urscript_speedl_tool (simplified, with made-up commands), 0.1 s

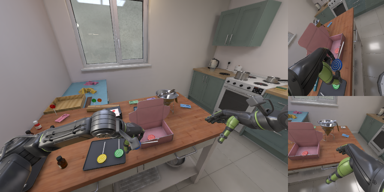R 300 328 316, -50 87 7, 15 0 99, 96, tips 15 -12 123, 21 106 124, 4 106 125, -13 107 122, -28 104 102. L -40 403 293, 0 100 -1, -61 0 -79, 25, tips 16 -19 107, 17 -74 107, 6 -45 63, -10 -42 56, -22 -42 51. Base. Camera 520, 0 47 88, 100 0 0

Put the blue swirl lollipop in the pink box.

right: speedl(in_tool([-0.003, 0.003, 0.001, 0.00, 0.00, 0.00]), a=5)
right: rq_move(0)
right: set_thumb([0.000, 0.000, 0.000])
right: set_index([0.000, 0.000, 0.000])
right: set_middle([0.000, 0.000, 0.000])
right: set_ring([0.000, 0.000, 0.000])
right: set_little([0.000, 0.000, 0.000])
left: speedl(in_tool([-0.033, -0.148, 0.028, -0.01, 0.02, -0.77]), a=5)
left: rq_move(228)
left: set_thumb([0.000, 0.000, 0.000])
left: set_index([0.000, 0.000, 0.000])
left: set_middle([0.000, 0.000, 0.000])
left: set_ring([0.000, 0.000, 0.000])
left: set_little([0.000, 0.000, 0.000])
set_base([0.000, 0.000, 0.00])
